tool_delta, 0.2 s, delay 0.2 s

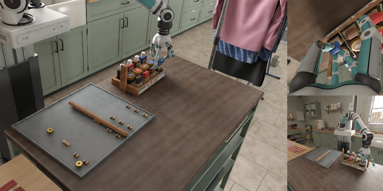R 150 693 1357, 0 100 0, -82 0 57, 15, tips 0 -17 147, 89 -28 145, 9 12 146, -9 13 146, -95 -31 143. Base. Camera 1683, 5 57 82, 100 -9 0

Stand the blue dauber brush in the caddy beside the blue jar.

R500501526500500500485t500512494i500500500m499490495r501491496l500500500 B500500500
